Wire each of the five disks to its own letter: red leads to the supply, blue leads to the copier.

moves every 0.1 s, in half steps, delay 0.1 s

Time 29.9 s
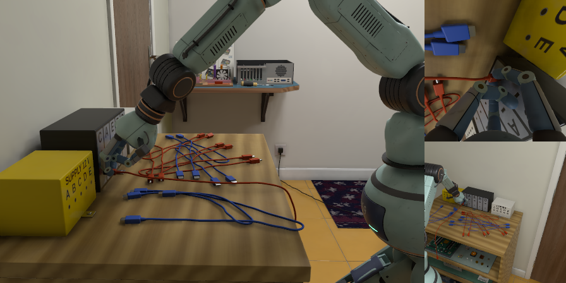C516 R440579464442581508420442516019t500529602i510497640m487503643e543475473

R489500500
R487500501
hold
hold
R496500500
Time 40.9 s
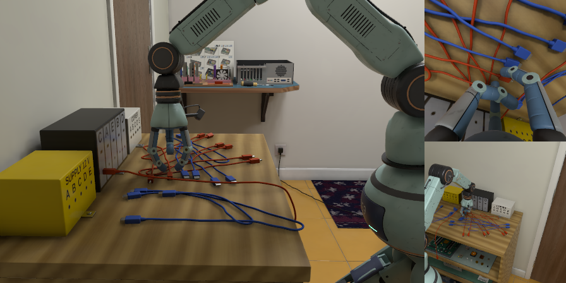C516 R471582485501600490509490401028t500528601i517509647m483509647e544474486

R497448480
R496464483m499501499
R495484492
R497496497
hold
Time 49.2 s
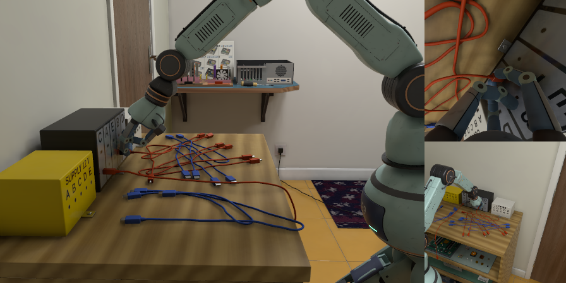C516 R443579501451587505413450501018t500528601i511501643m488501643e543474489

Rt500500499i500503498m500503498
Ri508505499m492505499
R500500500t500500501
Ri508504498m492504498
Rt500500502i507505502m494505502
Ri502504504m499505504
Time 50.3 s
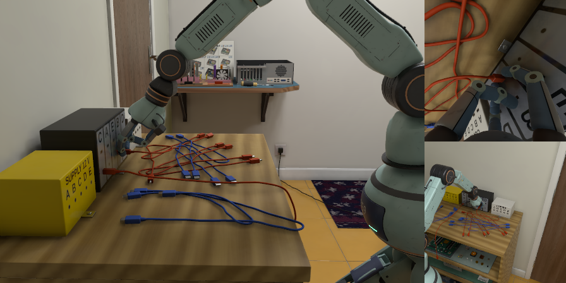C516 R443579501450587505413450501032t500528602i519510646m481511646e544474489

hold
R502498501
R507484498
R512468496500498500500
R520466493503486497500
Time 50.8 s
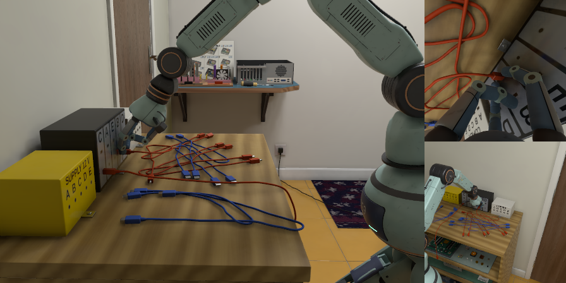C516 R444576501450587505413450501031t500528602i519510647m482511647e545473489

R527474491507468492500
R533484487511452489500
R537488482514438486500
R540496479516434485500
R540498479516434487500
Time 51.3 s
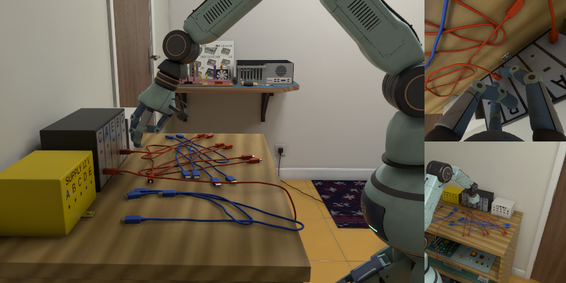C516 R452571497458591495417460461031t500528602i519511647m482511647e550468489

R542498480515432484500
R542498480515430484500
R540498479516432485500
R541498477516432485500
R541498477514434486500
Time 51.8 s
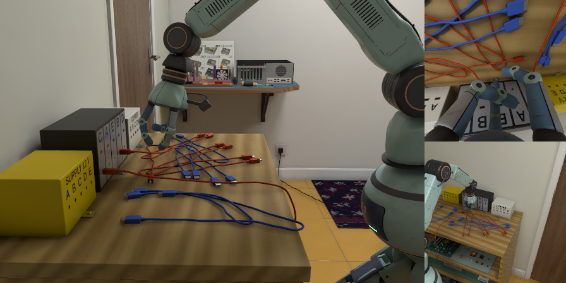C516 R465571491477597489455479413031t500528602i519511647m482511647e552466489

R541500477514434486500
R541500477516434485500
R539498476516434485500
R536498479514442486500
R530500484511452489500
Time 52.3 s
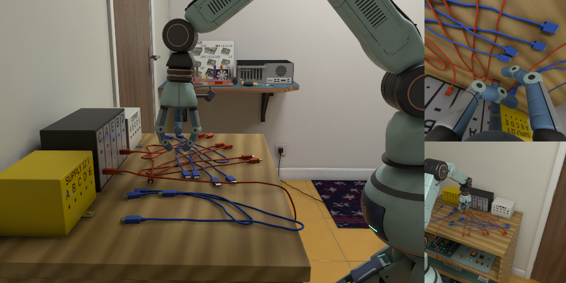C516 R476570485496600495514495401031t500528602i519511647m482511647e554465485

R516500491507472494500
hold
R500500500
hold
R500502500
R496512505
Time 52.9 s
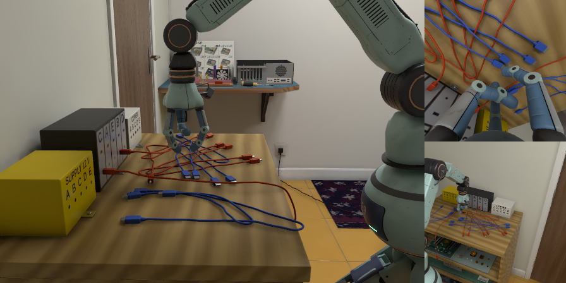C516 R480570483500600499531499405031t500528602i519511647m482511647e554464483

R491524512498498499500
R488538519
R488546521500498500500
R491546514
R495540509
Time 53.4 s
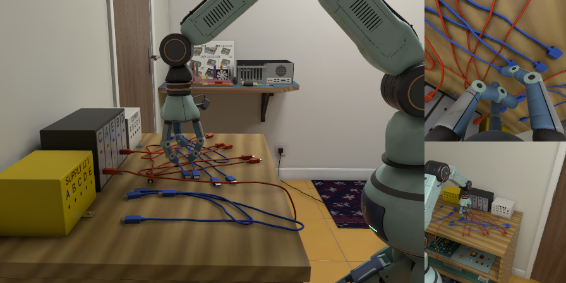C516 R477579487501600498532498405031t500528602i519511647m482511647e549468485

R498528506500500500500
R499520504
hold
hold
R501500498
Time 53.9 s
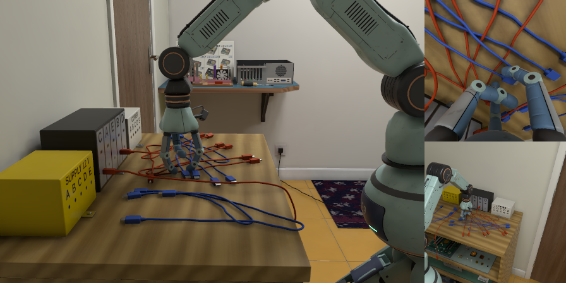C516 R476585488501600498532498405031t500528602i519511647m482511647e546472485

hold
hold
hold
Ri492496501m508495501
hold
Ri491495500m509495500
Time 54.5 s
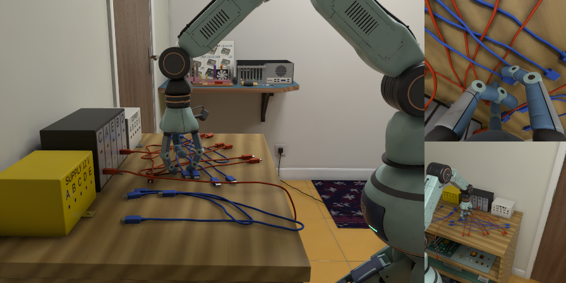C516 R477585488501600498532498405029t500528602i518510647m483510647e546472485

Ri493496499m507496499
hold
hold
Ri496498498m504499498
Ri494497497m505498497
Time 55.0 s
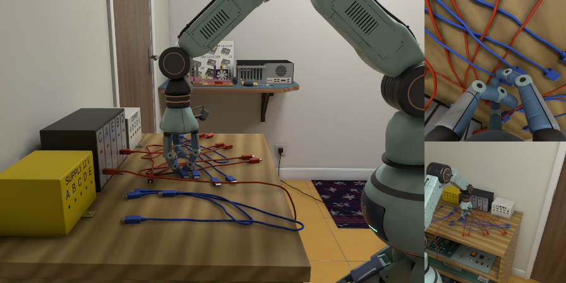C516 R477585488501600498532498405016t500528602i509505648m491504648e546472485

Rt500500498i492497496m507498496
Ri491497495m507498496
Ri490497495m509499496
Ri489498495
hold
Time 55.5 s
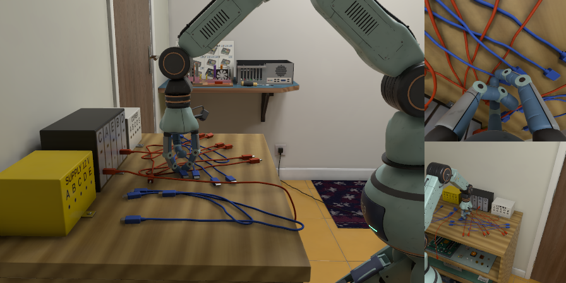C516 R477585488501600498532498405014t500528600i508503647m492503647e546472485

R492498499
R484498498
R481500499
R483500500
R490500498
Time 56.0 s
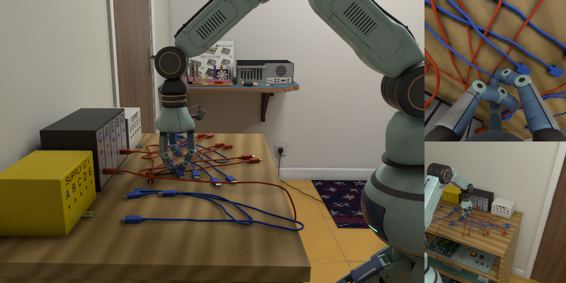C516 R474585488501600498532498405014t500528600i507503647m492503647e544473485

R496500499
hold
hold
Ri509505500m491505500
Ri508505500m492505500
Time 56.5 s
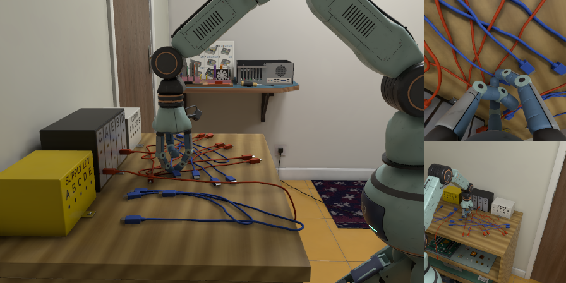C516 R472585488501600498532498405014t500528600i507503647m492503647e543474485

Rt500500501i508505499m492505499
Rt500500502i509505500m492505500
Ri505503501m496503501
Ri502502501m498502501
hold
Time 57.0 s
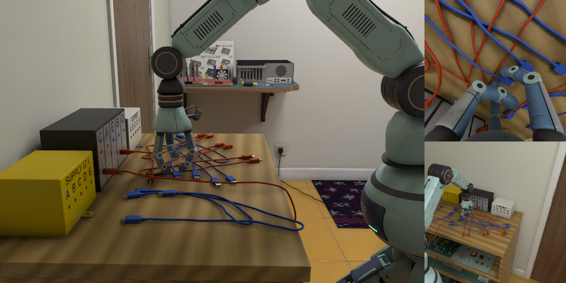C516 R472585488501600498532498405031t500528602i518510646m481510646e543474485

Rm501500500
hold
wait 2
R504486500
R508468497
R509450488
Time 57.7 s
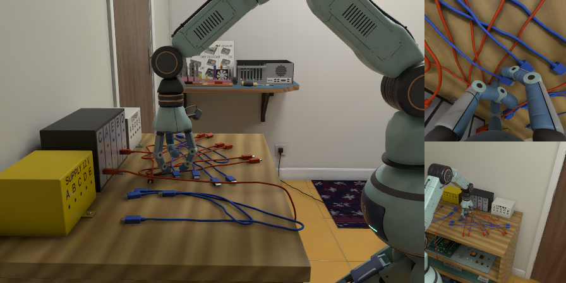C516 R473584488501600498532498405031t500528602i518511647m482510647e544473485

R508440479
R505448476
R500466478
R498484489
hold
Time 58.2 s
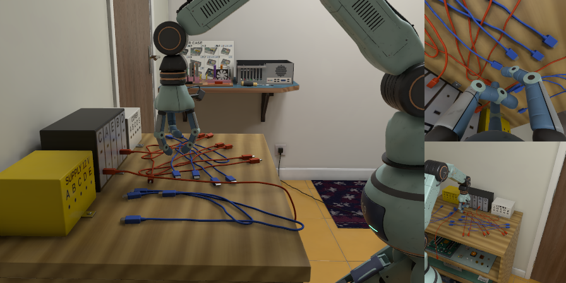C516 R474571483501600498532498405031t500528602i518511647m482510647e550468483

R500500500
hold
R500502500
R499516502
R496532505
R495550509
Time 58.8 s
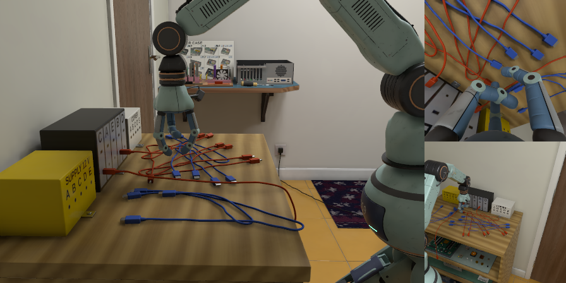C516 R474573483501600498532498405031t500528602i518511647m482510647e549468483

R496562511
R496556509
R498540506
R499520502
R500506500
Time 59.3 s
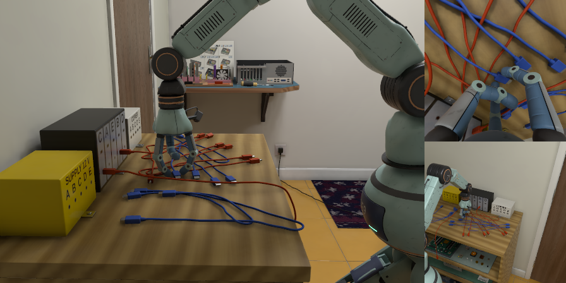C516 R473586485501600498532498405031t500528602i518511647m482510647e543474484

hold
Rm500501500
hold
R500500500i500500499m499501500
R500498500m499502500
Rm499502501
Ri501500500m500500501
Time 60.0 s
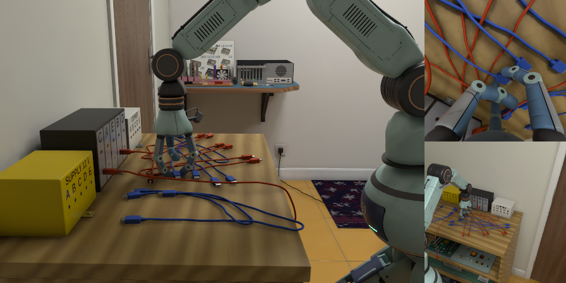C516 R473586485501600498532498405031t500528602i518510646m482511646e543474484

Ri500500501m500499500
hold
Rm501499499
Ri497498500m502498500
Ri490494499m510494499
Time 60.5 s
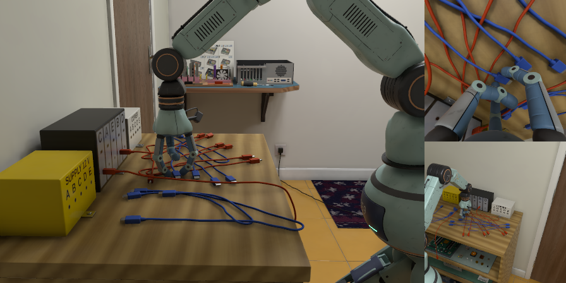C516 R473586485501600498532498405031t500528602i518510647m482511647e543474484

Ri490494499
Ri489494498m511494498
Ri487495496m512495497
Ri485496495m514496496
hold
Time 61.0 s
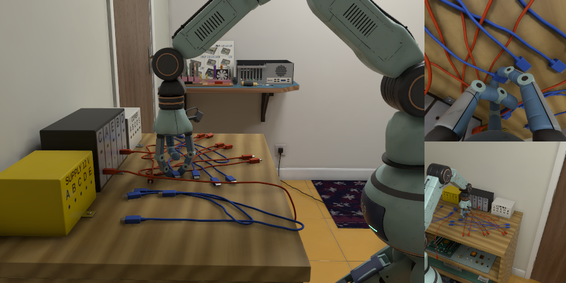C516 R473585485501600498532498405023t500528602i514505648m486506649e543474484

hold
hold
hold
R499488504
R497472507
R491460512500506500500
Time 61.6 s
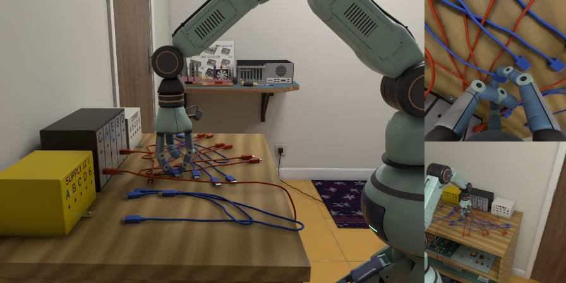C516 R473583485501600498532498405022t500528602i513504649m485506649e544473484

R484458513498516499500
R484468515497534501500
R484478515497552501500
R482482514497562501500
R480484514497562503500
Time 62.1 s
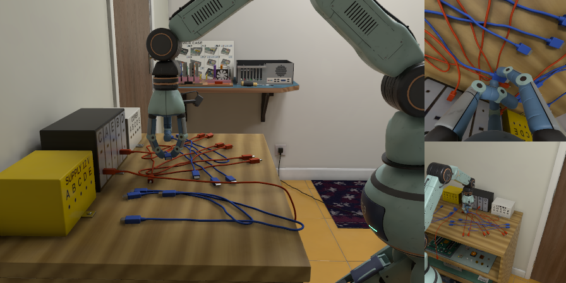C516 R469575489499600496502496400022t500528602i513504649m485506650e546472486

R479486516497564503500
R478486517497564503500
R478486517497564503500
R477486515497564503500
R477488515495564502500
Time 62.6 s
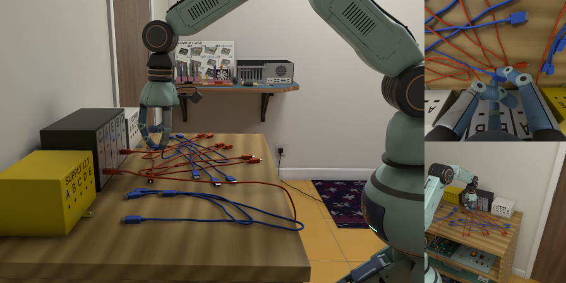C516 R463570493494600495444492417022t500528602i513504649m485506650e545472488

R476488517495564502500
R476486517497564503500
R477486515497564503500
R477488515497564503500
R477488515497562503500
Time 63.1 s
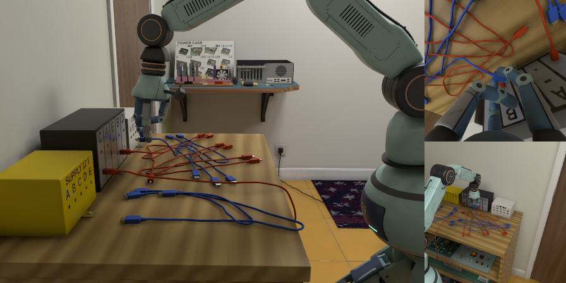C516 R456567497488599496407488465022t500528602i513504649m485506649e544474489

R479490511497560503500
R479496509497552503500
R478502507499530502500
R476506506500512500500
R484504502
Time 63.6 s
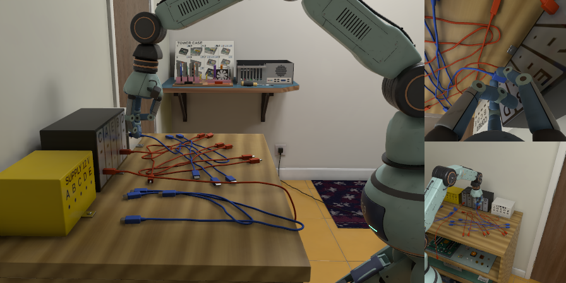C516 R450565500486599499401486507022t500528602i513503649m485506650e541477490

hold
hold
hold
hold
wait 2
Ri487497493m514495493
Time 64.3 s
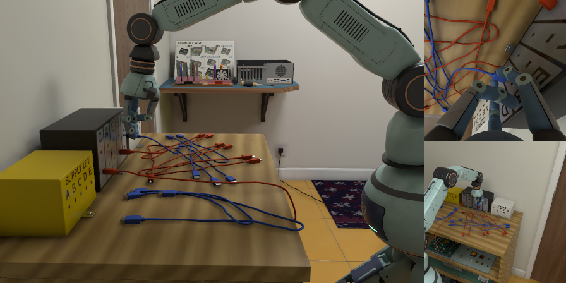C516 R448566501486599499401486507022t500528602i513503649m485506650e540479490

Ri486496492
Ri486497493
Ri487500494
Ri487502495
hold
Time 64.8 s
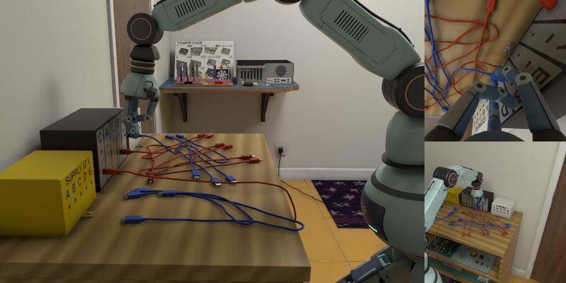C516 R448566500486599499401486507021t500528602i512500647m485504649e540479490

hold
hold
hold
R496502500506506502500
R489502500511514504500
R487502499511516504500
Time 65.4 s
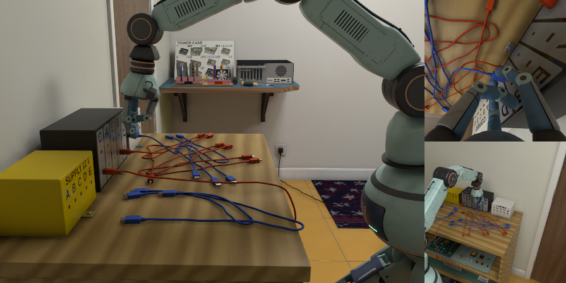C516 R448566501485599501402485509022t500528602i513501647m485504649e540479490

R489502500511514504500
R494502500
hold
hold
R498502499501504503500
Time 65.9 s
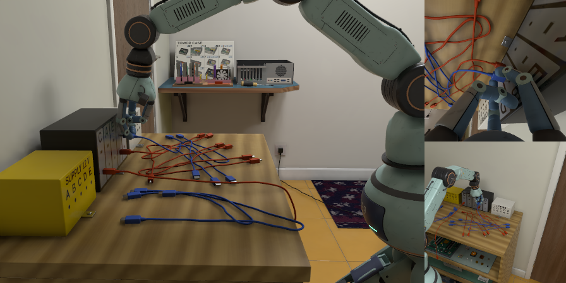C516 R446566501483598510403481517022t500528602i513501647m485504649e539479488

R498502499500508504500
R496502500
R493500502499502502500
R494498500502502507500
R496498500501500513500
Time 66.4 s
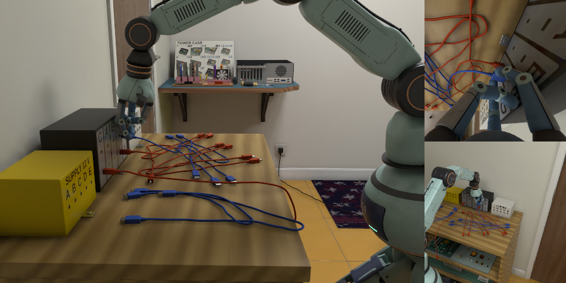C516 R445567501481598511404479521022t500528602i513501647m485504649e539479487

R496498500500500511500
R497498501
hold
hold
R498498499502500511500
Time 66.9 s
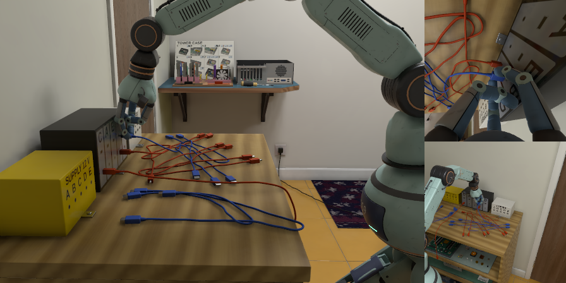C516 R444567501475596511406473521021t500528602i512499647m485503649e541477487

R500496500505500521500
R500496500503500525500
R500500500502498524500
R500502500502500524500
R500500500502500524500
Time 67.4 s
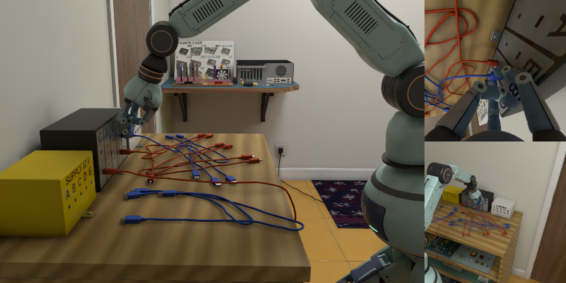C516 R444566501459590513412457520021t500528602i512499646m485502649e547471486

hold
R497498501500500504500
R496498500
R498496499
R498502499
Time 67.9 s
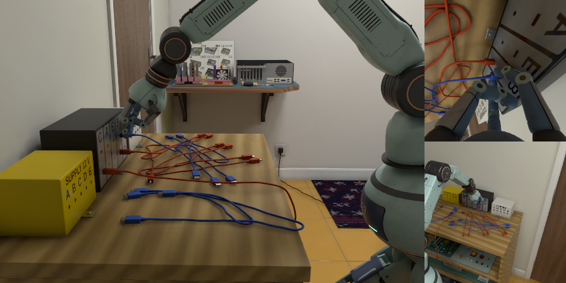C516 R443566501449585514417448520021t500528602i512499646m485503649e549468486

R498506499
R498500499
R500494500
R500500500
R500506500
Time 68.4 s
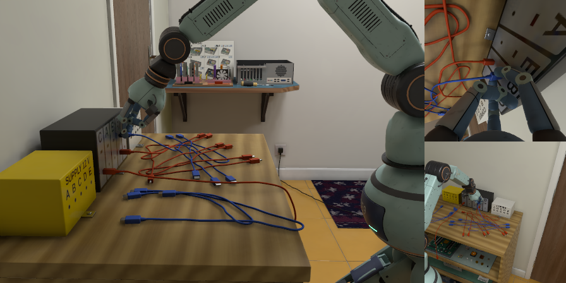C516 R443566501449585514417447520021t500528602i512499646m485504649e549468486

R500500500
R500492500
R498498499
R498508499
R500504500
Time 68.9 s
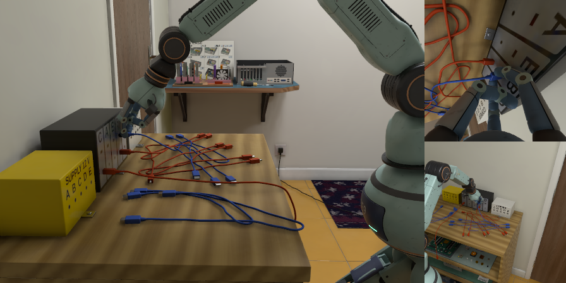C516 R443566501449585514417448520021t500528602i512499646m485504649e549469486

R497498501
R497498501
hold
R500498500
hold
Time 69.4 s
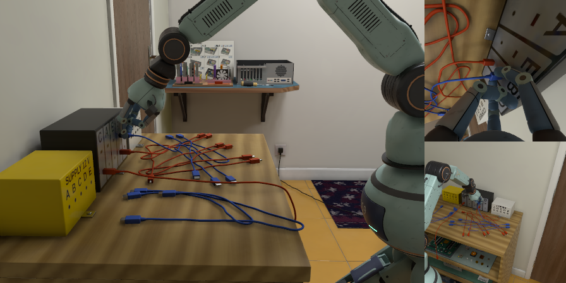C516 R443566501449585514417448520021t500528602i512499646m485503649e549469486

hold
R497496501497500501500
R497494501
R497500501498500506500
R498508499501500509500
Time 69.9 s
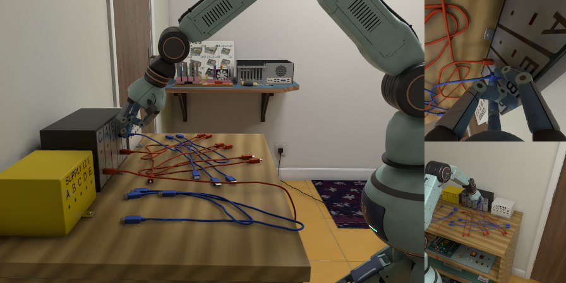C516 R443566501449585513417448520021t500528602i512499646m484503649e549469486

R498502499501500509500
R498494499501500509500
R497498501499500508500
R497506501500500506500
R497504501
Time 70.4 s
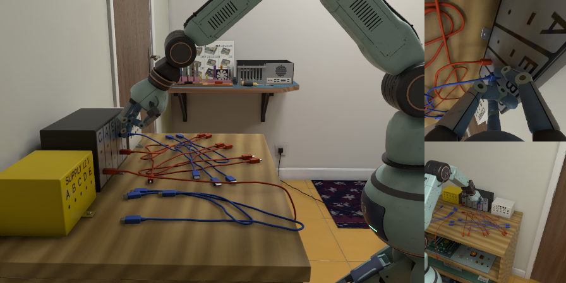C516 R443566501443581513421441520021t500528602i512499646m484503649e550468486

R497498501
R500498500
R504500500
R506502500
R506500500
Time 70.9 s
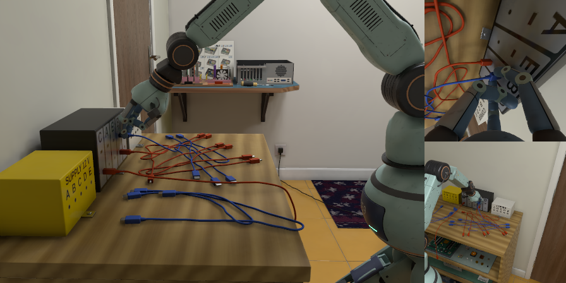C516 R443566501442580513422440520021t500528602i512499646m484503649e550467486

R504500500
hold
hold
Rt500500498i506504500m496502500
Rt500500499i508504499m493504500
Ri508504499m491505500
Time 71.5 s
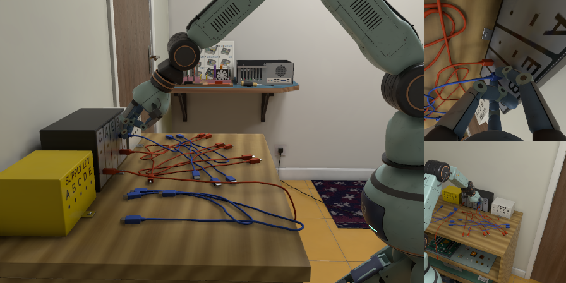C516 R443567501442580513422440520023t500528602i513501647m484506649e551467486

Rt500500501i509505500m494504500
Rt500500501i502505501m500502499
Ri499504501m503501498
Ri496503500
hold
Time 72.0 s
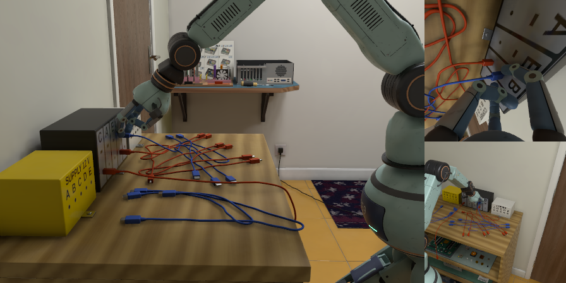C516 R444567501442580513422440520034t500528602i521509647m479510648e551467486

Rm500501499
hold
hold
hold
R506484500
R513470499500498500500
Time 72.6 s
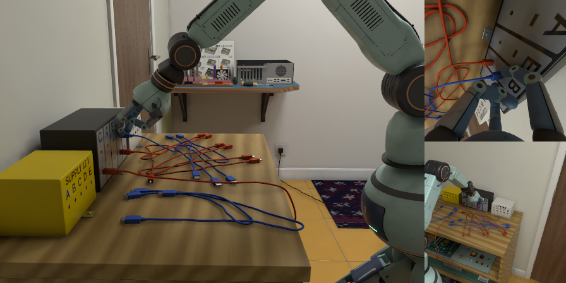C516 R444567501442580513422440520032t500528602i519510646m480511646e551467486

R520470497501488496500
R526476493501474492500
R530486490501462487500
R532496489500454483500
R534502485500446483500
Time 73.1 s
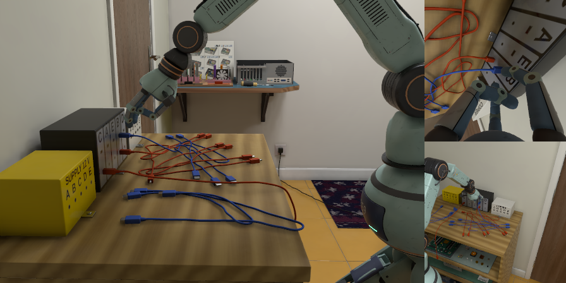C516 R450560499445583504417445505032t500528602i518510646m480511646e557462487

R537506482500440483500
R541508482507436481500
R541510482515436484500
R542512480518436487500
R542514480518438487500
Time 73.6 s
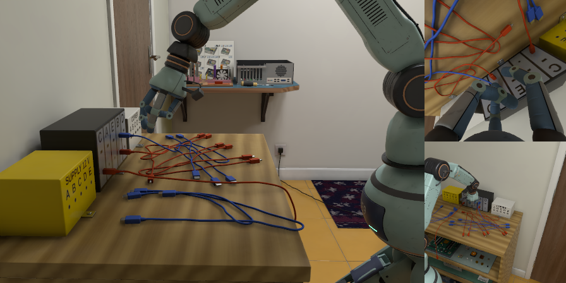C516 R461562494463592483420460455032t500528602i518510646m480511646e558462490

R542514480519438488500
R542514480519438488500
R543514478518438487500
R542516480518436487500
R542516480519438490500
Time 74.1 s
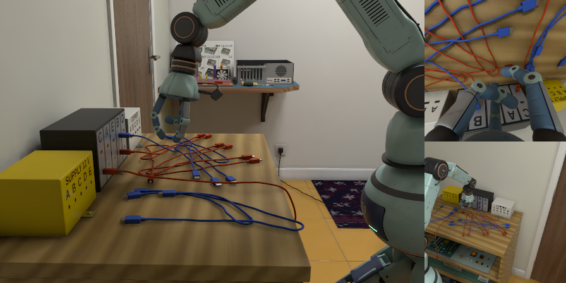C516 R473566488484597484457479412032t500528602i518510646m480511646e558462488

R543514478519438488500
R540512479517442489500
R532512482514450490500
R524508488511466494500
hold
